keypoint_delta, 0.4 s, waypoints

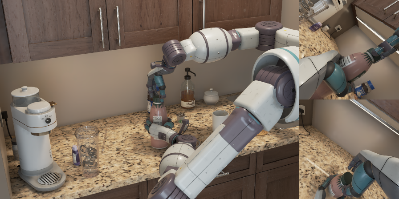R 8 625 1663, -1 100 -1, -47 0 89, 60, tips 21 18 153, 30 98 155, 6 99 154. L 17 751 1684, 5 -2 100, 100 -1 -5, 40, tips 22 -30 151, 29 -96 152, 7 -86 152. Camera 867, -2 36 93, 100 4 0

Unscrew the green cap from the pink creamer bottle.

R499500498460501500543499509t500500500i500498500m500500500 L542498509378502504414503463t503467491i499525496m500505498
